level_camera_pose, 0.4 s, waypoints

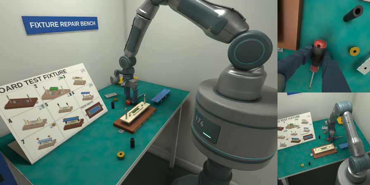R -64 465 867, -1 100 0, -80 -1 60, 33. Base. Camera 483, 0 43 90, 100 0 0
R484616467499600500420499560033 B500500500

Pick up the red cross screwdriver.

R484613467500600500420500560029
